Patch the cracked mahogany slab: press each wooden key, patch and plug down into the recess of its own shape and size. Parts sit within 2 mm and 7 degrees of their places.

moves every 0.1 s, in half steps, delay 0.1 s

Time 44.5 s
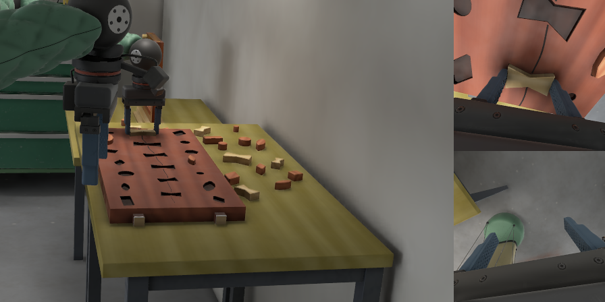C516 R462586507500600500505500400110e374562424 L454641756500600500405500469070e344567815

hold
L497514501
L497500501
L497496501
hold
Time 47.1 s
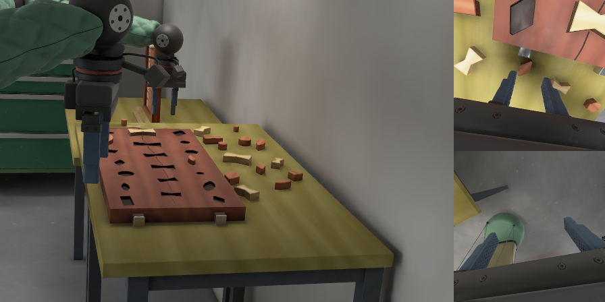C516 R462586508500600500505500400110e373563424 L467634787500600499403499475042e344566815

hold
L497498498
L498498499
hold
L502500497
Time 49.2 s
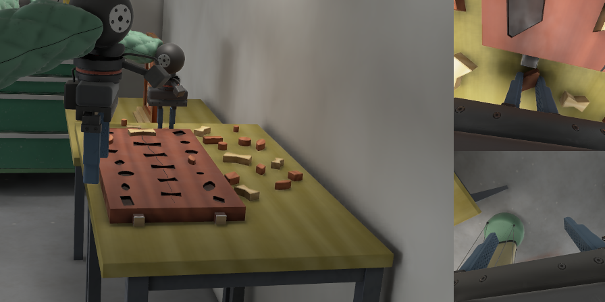C516 R462586508500600500505500400110e373563424 L468648787500600500403500477021e348567815

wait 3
L498484499
L498468496
L497448489
L495432476500496500500
L488424452500494500500
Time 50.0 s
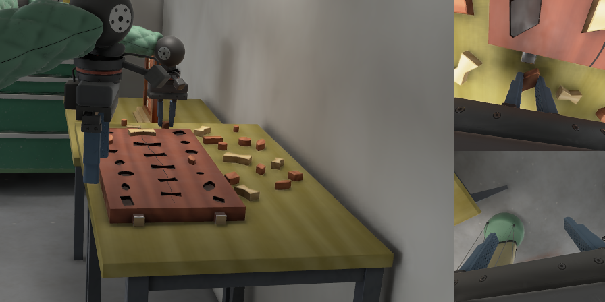C516 R462586508500600500505500400110e373563424 L468641786500600500403500477021e347567815

L484426428500494500500
L478446409500494500500
L476466396500494500500
L476484389498492499500
L476494389497492501500
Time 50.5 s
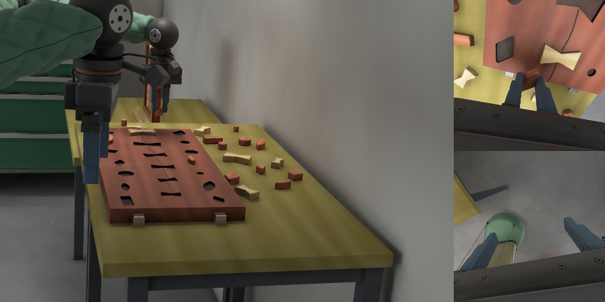C516 R462586508500600500505500400110e373563424 L464628766500600501404501471021e347566815

L474498388499492502500
L475498391499494502500
L475498391500494500500
L475498391498494499500e563504495
L474498388498494499500e572504495
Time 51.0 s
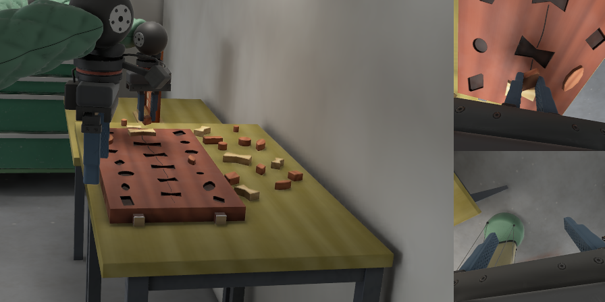C516 R462586508500600500505500400110e373563424 L458628738500600501406500465021e356567814

L476496389500492500500e581504491
L476498389500492500500e588512488
L476498389499494502500e598508482
L475502391497494501500
L475504395498494499500
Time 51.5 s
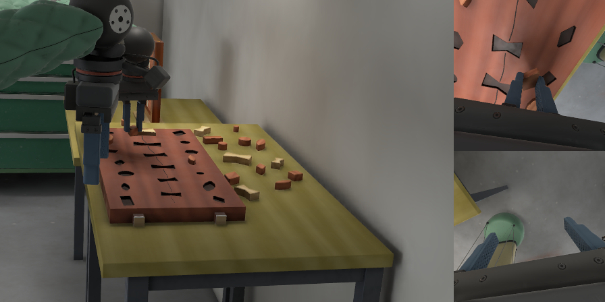C516 R462586508500600500505500400110e373563424 L452628709500600500409500460021e376569812

L477506411500494500500
L483508430500494500500
L487508454
L493508475497496501500
L494504490
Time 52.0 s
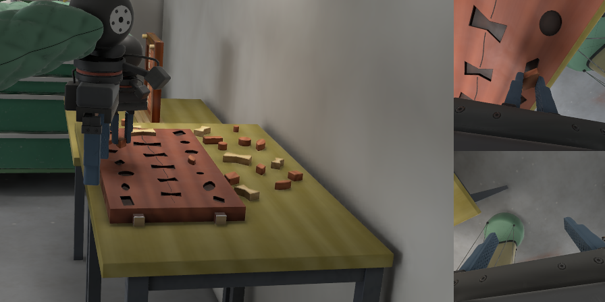C516 R462586507500600500505500400110e373563424 L448630690500600500411501455021e396572806

L497500498
hold
hold
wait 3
L498500503
hold
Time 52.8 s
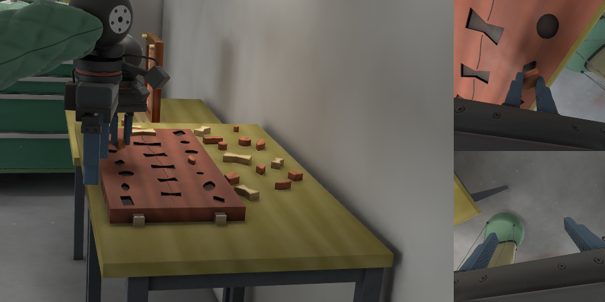C516 R462586507500600500505500400110e373563424 L448630689500600500411500454021e398572805

hold
hold
L499514502501498498500
L498532503e504508498
L498540503e504510498
L499534502500500500500
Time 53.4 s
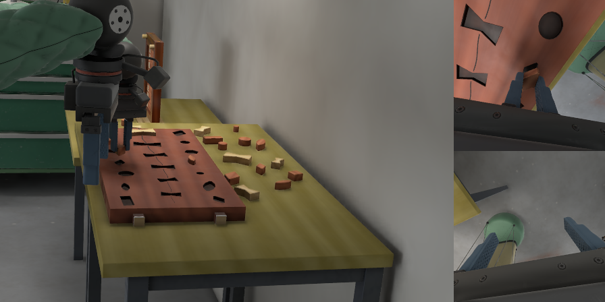C516 R462586507500600500505500400110e373562424 L448635690500600500411500453021e398574805

L497528501
L497520501
L499522502
L499526502
L499528502
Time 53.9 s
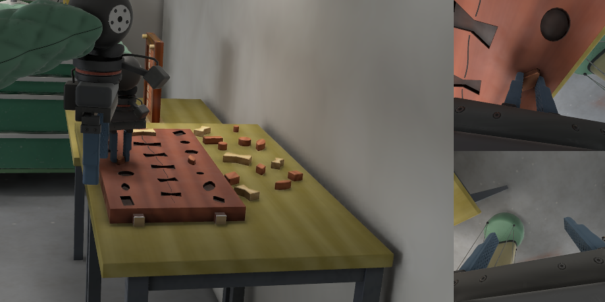C516 R462586507500600500505500400110e373562424 L448641690500600500411500453021e398576805

L499528502
L499530502
hold
hold
hold
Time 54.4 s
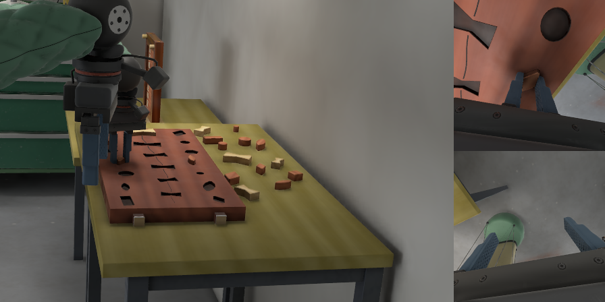C516 R462586507500600500505500400110e374562424 L448642690500600500411500454021e398576805

L499526502
L499522502
L499528502
L499534502
L499536502
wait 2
L499518502
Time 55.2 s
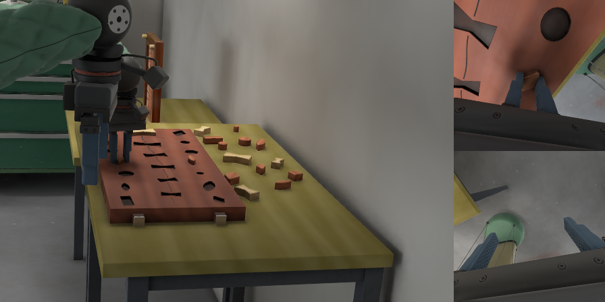C516 R462586507500600500505500400110e374562424 L448642690500600500411500454021e398576805

L499502502500498500513
L499498502
hold
hold
L493496500
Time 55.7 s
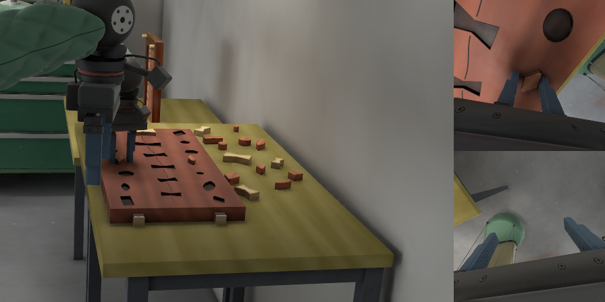C516 R463586508500600500505500400110e373562424 L448642690500600500412500453034e398577805

L496484500
L499474502
L499470502
L499476502
L499484502
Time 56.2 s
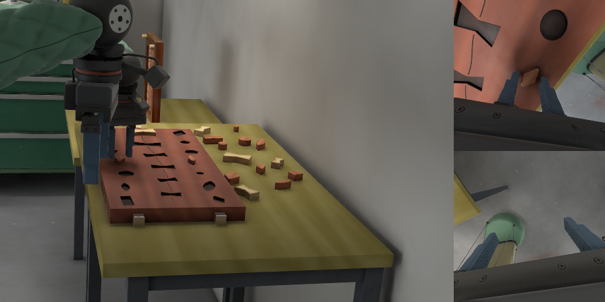C516 R462586507500600500505500400110e373562424 L448638690500600500412500453034e398575805

hold
hold
L497500501500500500466
hold
hold
hold
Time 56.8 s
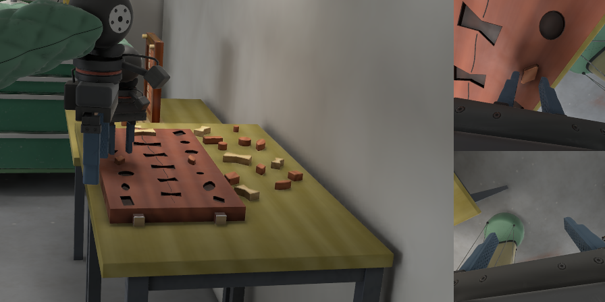C516 R462586507500600500505500400110e373562424 L448636690500600501412500453028e398575805

hold
hold
L499500502
L499508502
L499518502e504504500
L497522501e504506500
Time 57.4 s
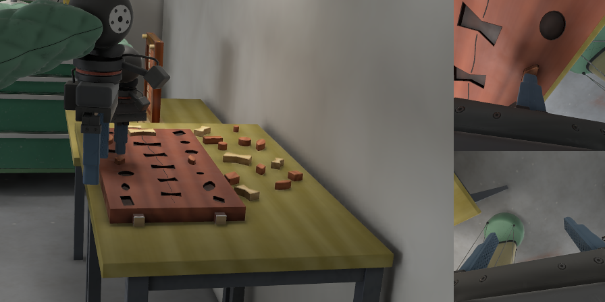C516 R462586507500600500505500400110e373562424 L448636690500600501412500453000e398575805

L499522502e505506499
L497524501
L497534501
L497536501
hold
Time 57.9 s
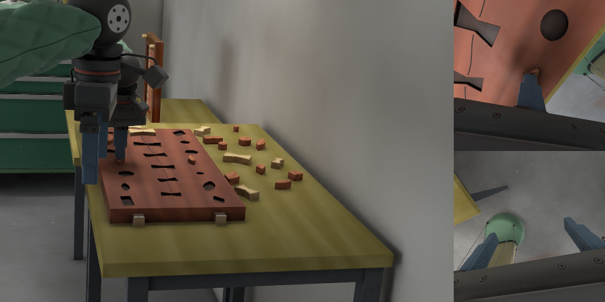C516 R462586507500600500505500400110e373562424 L448639690501600501412501453000e398575805

hold
hold
L497516501
L497498501
L497484501
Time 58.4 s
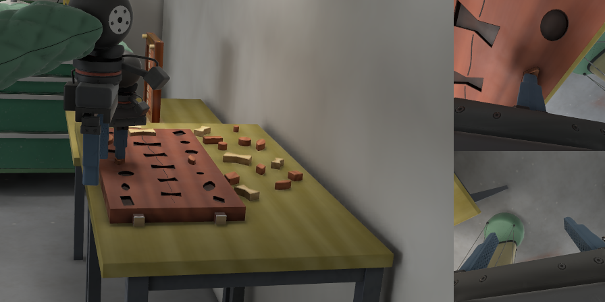C516 R462586507500600500505500400110e374562424 L448639690500600500412500453000e398575805

L500472504
L513470521
L533474542498500499540
L555482564498498499540
L566488577500498500540
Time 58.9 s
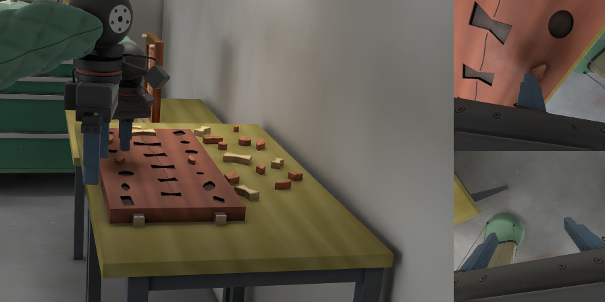C516 R462586507500600500505500400110e373562424 L451634694500600500412500453002e395573806

L573494586500498500533
L572496583e480488507
L572496583501498498500
L571496582501498498500
L571498585
